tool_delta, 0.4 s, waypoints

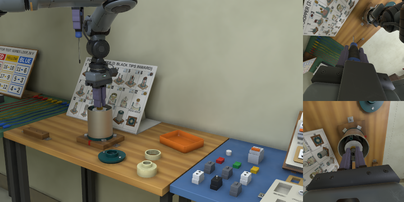R -191 359 1252, 0 100 1, -56 1 -83, 14. L -284 80 1375, 0 100 0, -9 0 -100, 30. Base. Camera 514, 0 27 96, 100 -1 0

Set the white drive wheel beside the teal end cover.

R515507457500500500486 L500500500500500500471 B500500500
